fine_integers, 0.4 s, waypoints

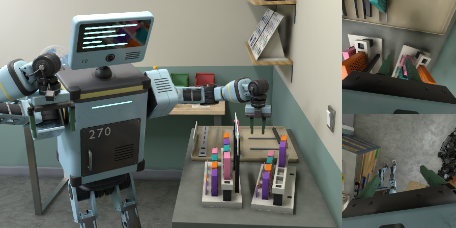R 380 -299 411, 0 -1 -100, 0 -100 1, 110. L 252 648 189, 0 1 -100, 66 75 1, 38. Base. Camera 1685 -597 833, -84 46 -28, 49 87 -3
38016,-29917,41064,31360,13,-42,11000,25188,64845,18886,-11042,-29348,-132,3844,0,0,0

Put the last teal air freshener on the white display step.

38017,-29928,41025,31353,14,-41,11000,9624,67069,14729,-9792,-29710,-53,3844,-13,7,2
